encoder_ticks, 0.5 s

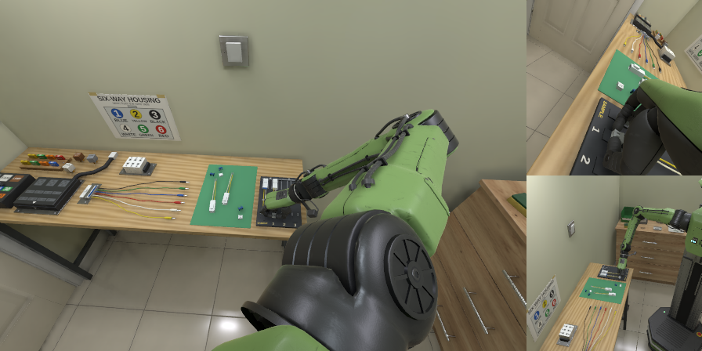R joints -55 81 98 9 59, 305 -428 810, 6 3 -100, 89 45 7, 3, tips 17 34 106, 18 58 108, 7 45 63, -10 43 56. Torso joints 742. Head -55 48. Camera 95 -65 1496, 38 -55 -74, -82 -57 0
1422,2965,3165,2153,2725,3,17,34,106,18,58,108,7,45,63,-10,43,56,742,1422,2595

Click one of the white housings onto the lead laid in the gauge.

1422,2967,3165,2154,2726,0,17,40,102,20,51,105,7,45,63,-10,43,56,738,1422,2595
